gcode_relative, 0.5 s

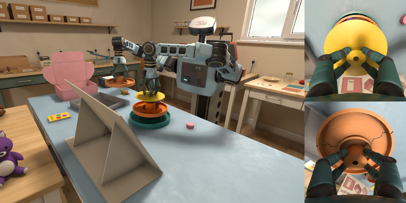R 483 -308 170, 11 15 -98, -81 59 0, 31, tips 18 -23 130, 19 25 131, -19 24 131, -19 -25 131. L 505 2 153, 0 0 -100, 0 100 0, 20, tips 19 20 130, 19 -16 130, -19 -16 130, -19 20 130. Base. Camera 1081 627 438, -64 -67 -37, -73 68 2

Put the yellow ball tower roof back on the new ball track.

T1 G91 G1 X0.0 Y0.0 Z0.0 A0.0 B0.0 C0.0 S16.5
T2 G91 G1 X-0.2 Y0.0 Z-1.6 A0.0 B0.0 C0.0 S5.5
